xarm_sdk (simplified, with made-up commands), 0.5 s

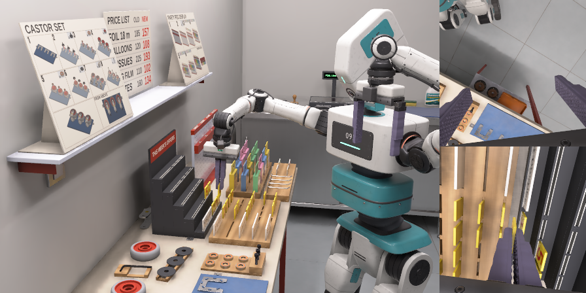R 483 -331 146, 2 -8 -100, 78 -63 6, 4. L 330 300 444, 0 0 -100, 0 100 0, 128. Base. Camera 1277 1258 807, -43 -86 -27, -89 45 -1
right.set_servo_cartesian([482.8, -331.1, 145.5, 176.3, 2.7, 50.8])
right.set_gripper_position(26)
left.set_servo_cartesian([329.9, 300.0, 443.5, -179.9, 0.1, -179.9])
left.set_gripper_position(850)
base.move(0.0, 0.0, 0.0)

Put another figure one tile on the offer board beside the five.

right.set_servo_cartesian([528.4, -376.3, 128.0, 175.2, 2.9, 50.8])
right.set_gripper_position(0)
left.set_servo_cartesian([329.7, 300.0, 443.6, -179.9, 0.0, -179.9])
base.move(0.0, -0.1, 0.0)
